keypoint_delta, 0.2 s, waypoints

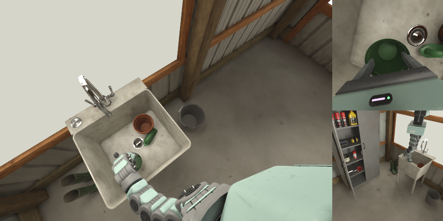R -233 1042 10, 0 100 0, 30 0 95, 93. Base. Camera 1694, 0 93 36, 100 0 0

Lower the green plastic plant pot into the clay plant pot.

R500477500495500485505500517 B500500500
